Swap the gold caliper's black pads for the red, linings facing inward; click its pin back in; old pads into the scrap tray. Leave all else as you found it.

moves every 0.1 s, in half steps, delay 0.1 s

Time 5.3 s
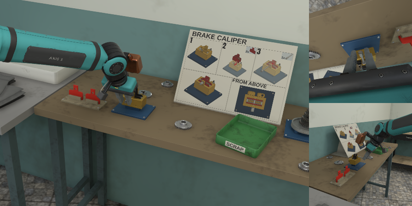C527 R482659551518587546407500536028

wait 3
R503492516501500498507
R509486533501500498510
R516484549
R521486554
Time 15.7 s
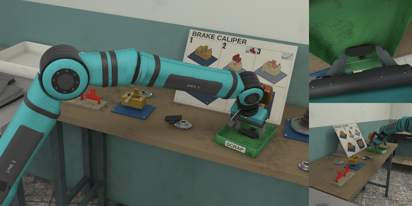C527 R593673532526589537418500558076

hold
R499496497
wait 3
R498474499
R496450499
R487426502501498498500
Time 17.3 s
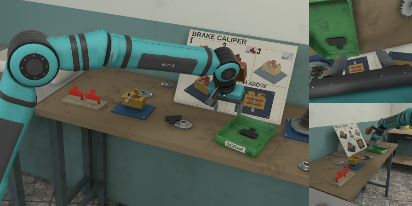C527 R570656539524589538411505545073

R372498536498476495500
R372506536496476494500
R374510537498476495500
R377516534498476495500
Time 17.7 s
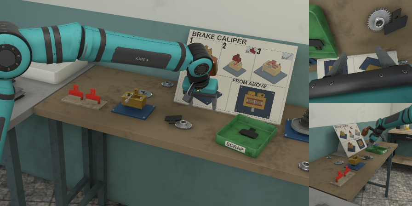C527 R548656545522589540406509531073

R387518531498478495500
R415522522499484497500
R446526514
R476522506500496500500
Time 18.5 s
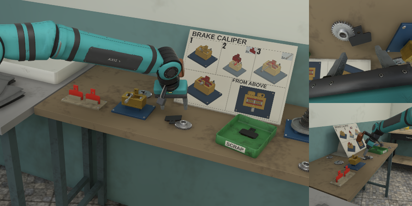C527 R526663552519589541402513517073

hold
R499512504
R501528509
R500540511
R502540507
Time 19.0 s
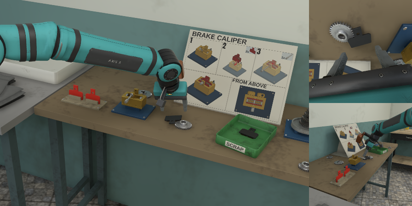C527 R527665553519589541402513517073

R499536502
R498530499
R498520499500500500500
hold
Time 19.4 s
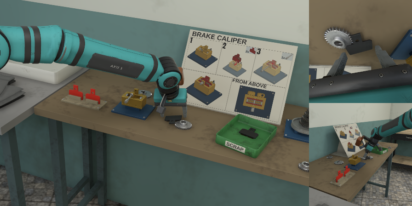C527 R527672554519589541402513517073

hold
R496498499500500500460
R496496499500500500460
R499496497500500500460
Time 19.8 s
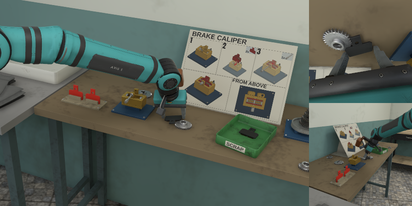C527 R527673554519589541402513517062

R499496497500500500490
R499496497500500500490
R498496499500500500490
hold
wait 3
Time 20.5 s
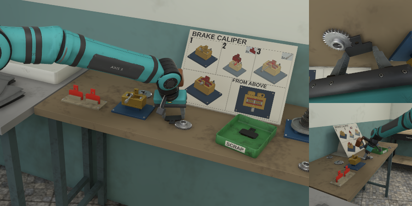C527 R527673554519589541402513517061

R499474497
R499452497
R506432494502502501500
R519428488502504501500
R545436476502510505500
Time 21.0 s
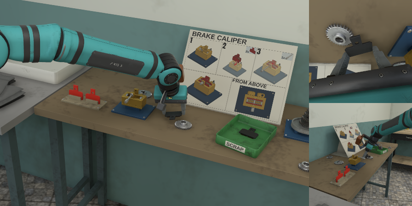C527 R527667554519589541402513518061

R571444464502514507500
R592454452503518510500
R605462446503522510500
R610472442503524510500
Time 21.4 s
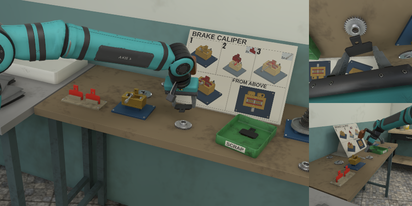C527 R537658549518589541403509524061

R615480442503524510500
R615488440505524510500
R617496440505524510500
R615502440505524508500
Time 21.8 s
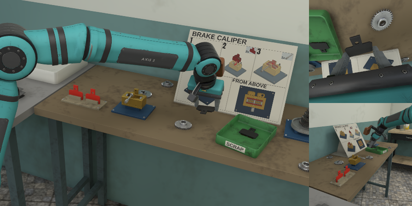C527 R557654539518590540407502538061

R615506440505524508500
R612510443505524508500
R605514446505522508500
R578522460504516506500
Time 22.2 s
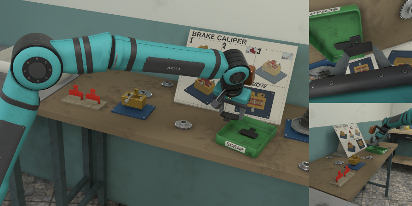C527 R576655530518590541414495550061

R547524475503510503500
R519518488
hold
hold
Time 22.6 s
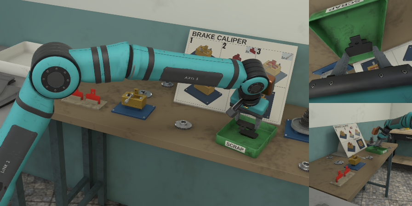C527 R587660524519589541418491556061

hold
hold
R497518497499500497500
R495538496499502496500
R495552496498502493500
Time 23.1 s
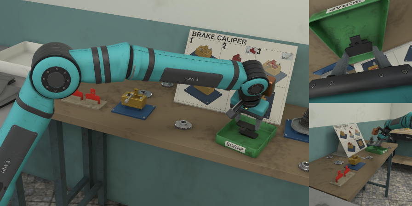C527 R587661524519589541418492557061

R495550496
R495544496
R497536497499500497513
R497522497
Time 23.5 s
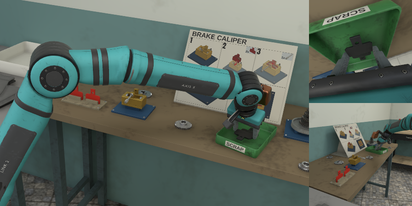C527 R587670524522589540418494557061

R499508497
hold
hold
hold
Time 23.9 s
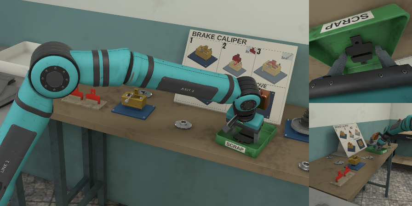C527 R587673524523589539418495557074

R496472499
R494446500500500500497
R476424506497500501500
R452420515497498503495
R420428526494496504500
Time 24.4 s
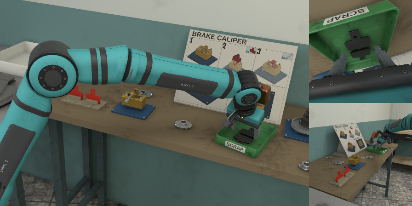C527 R586667524522589539418495557071

R395440536492494504495
R378448543490494505500
R371452545490492505495
R371456545489492507500
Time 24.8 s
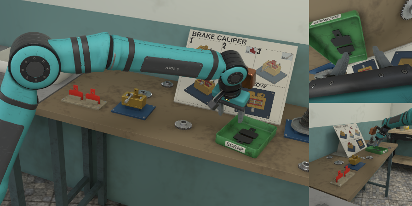C527 R571656530520591536417496555062

R372460543489492507497
R369464544489494507500
R369468544489494507500
R367472545489494507500
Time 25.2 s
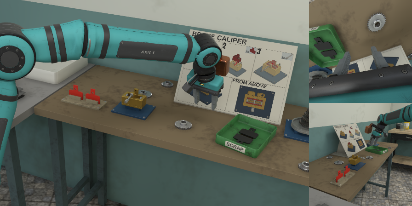C527 R549649538515594530415497552054

R367478545487492506500
R367486545487492506500
R365490545487492506500
R367494545489492507500
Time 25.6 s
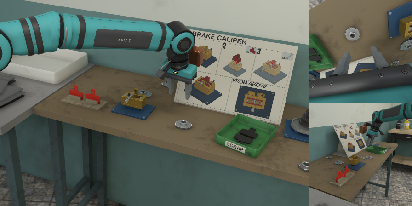C527 R527646545511596524413498549054

R364498546489492507500
R364500546490494505500
R364500546490494505500
R364502546489494507500
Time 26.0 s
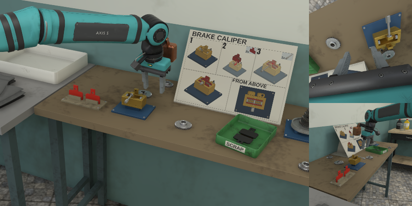C527 R504646554507598518411499545054

R366504547489492507500
R366508547487492506500
R364508546488492504500
R364508546488492504500
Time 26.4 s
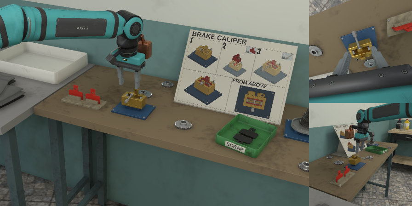C527 R482647562504599511409499542054

R367508545490494505500
R371510545489494507500
R381512540490494505500
R410522531
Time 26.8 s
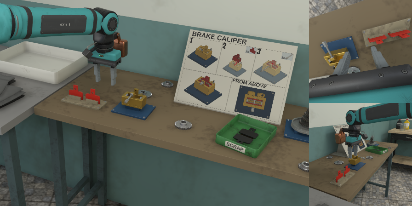C527 R459649569502600504408500538054

R444530518497496503500
R474524508
R490512503499500502500
hold
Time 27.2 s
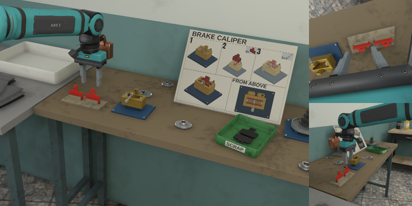C527 R447653574500600500407500536054

hold
hold
R503512503500500500488
R505524508500500500482
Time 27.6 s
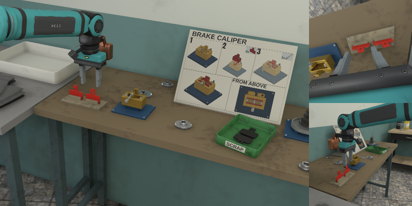C527 R447654574500600500407500536054

R507536511
R505536510502500501496
R501532504
R499528502
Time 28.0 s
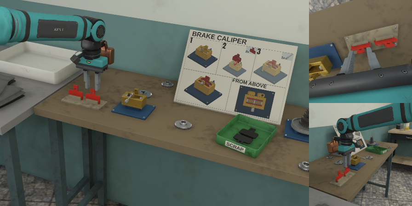C527 R448660576500600500407500536032

R498518499500500500500
hold
hold
R499498497500500500468
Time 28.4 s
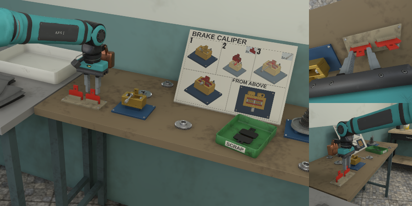C527 R449663576500600500407500536032

hold
hold
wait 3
R499474497
R499448497
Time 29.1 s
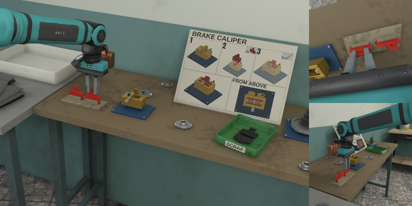C527 R449663576499600500407500536019

R501420498500506500500
R505410498500516500500
R520422497500546500500
R534438493501578498500
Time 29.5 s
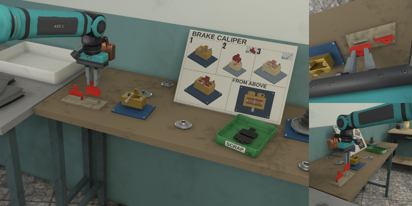C527 R449653576499600500408499539019

R548456492501604498500
R554466492501618498500
R557474491499624497500
R557478491499626497500
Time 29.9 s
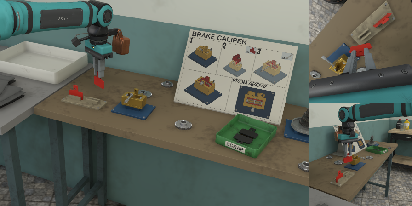C527 R456644575500600501440499580019

R557484489499628497500
R557486491499628497500
R557492489499628497500
R557496491499628497500
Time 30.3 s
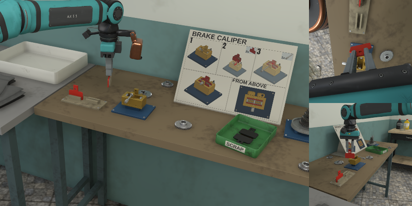C527 R466641574501600500511500599019

R557498489497628497500
R557498489496628499500
R557500491496626499500
R555500490498626499500
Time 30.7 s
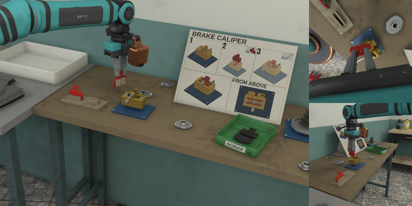C527 R476641572501600498576500565019

R553500489498624499500
R550500491498618499500
R541500492498596499500
R530500494498572499500
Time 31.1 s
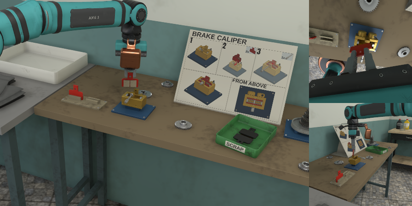C527 R486642571499600496600501497019

R517498495498542499500
R508496496
R501496498500506500500
hold
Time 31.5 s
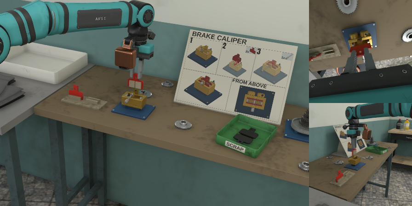C527 R490642570498600495594500465019

hold
R497514497500502500500
R495530496501502498500
R495542496
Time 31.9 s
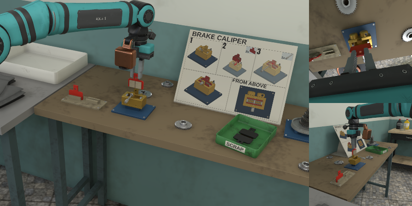C527 R490643570498600496593500465019

R496542499
R496540499
R498536499
R497534497
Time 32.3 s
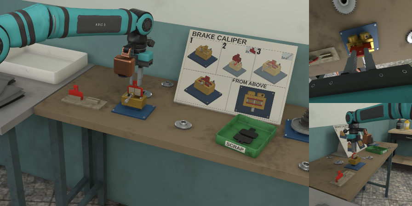C527 R490650570499600496593500464019

R499530497
R499520497
hold
hold
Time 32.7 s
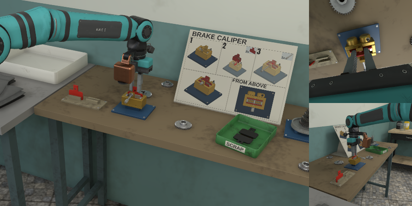C527 R490656570499600496593500464019

hold
R498498499500502500513
hold
hold
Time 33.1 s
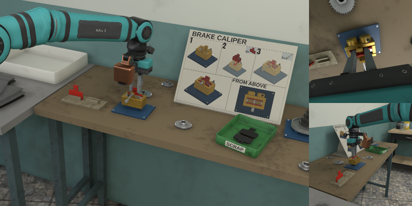C527 R490657570499600496593500464031

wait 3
R497474497500496500500
R490452498498488499507
R470448500494456500500
R446460502490422498513
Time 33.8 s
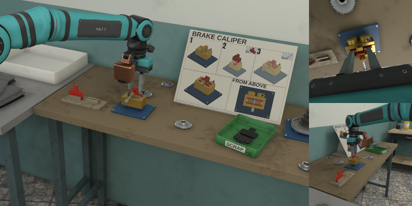C527 R489654570499600496594500465033

R427478503484392496500
R418488504482376496504
R415494505481370493500
R416496508482368491500
